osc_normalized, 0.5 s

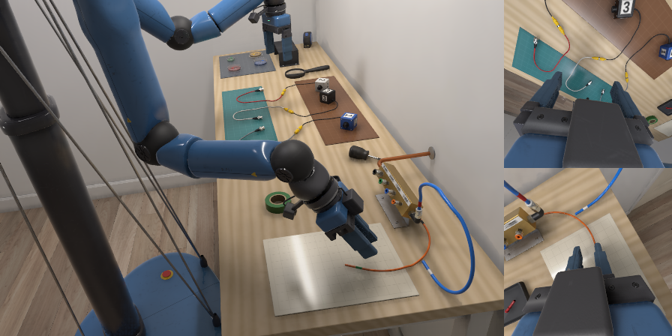R 355 -615 58, 43 -40 -81, -68 -73 -1, 26. L 628 103 197, 0 0 -100, 0 -100 0, 94. Base. Camera -64 -1044 623, 36 76 -54, 86 -49 -11

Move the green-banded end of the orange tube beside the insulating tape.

[-0.049, -0.006, -0.031, 0.013, 0.025, -0.064, 0.46, 0.000, 0.000, 0.000, 0.000, 0.000, 0.000, -1.00, 0.000, 0.000, 0.000]
